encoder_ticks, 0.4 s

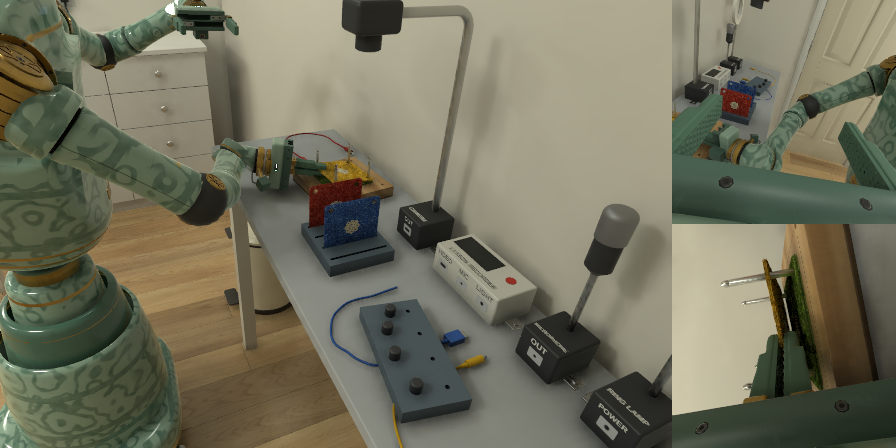R joints 58 4 -84 76 1 -108 38, 619 -33 53, 94 -30 -14, -16 -3 -99, 3. L joints 34 61 -7 115 -59 75 -74, 429 207 328, 7 -100 -7, -100 -7 7, 110. Torso joints 271. Base. Camera 258 -960 558, 33 76 -55, 92 -38 4
2705,2095,1095,2915,2058,818,2479,3,2430,2741,1972,3358,1373,2904,1205,110,271,0,0,2048

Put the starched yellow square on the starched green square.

2706,2094,1095,2915,2058,818,2478,18,2430,2741,1972,3358,1373,2904,1205,110,271,0,0,2048
